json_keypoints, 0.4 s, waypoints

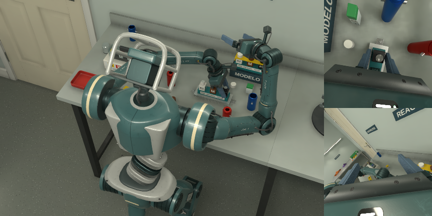R 448 -222 1239, 53 82 -20, 73 -57 -39, 110. L 443 -204 904, 0 -39 -92, -100 1 0, 40. Base. Camera -885 -514 2424, 57 28 -77, 38 -92 -5
{"right": {"points": [383.7, -321.1, 1262.1, 400.5, -185.7, 1263.8, 495.1, -259.1, 1213.3]}, "left": {"points": [443.6, -157.0, 1014.8, 413.2, -203.8, 904.3, 473.6, -204.6, 904.5]}, "base": [0.0, 0.0, 0.000]}

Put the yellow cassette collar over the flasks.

{"left": {"points": [443.0, -151.0, 1053.0, 412.9, -197.6, 942.4, 473.4, -196.8, 942.1]}, "base": [0.1, 0.0, 0.000]}
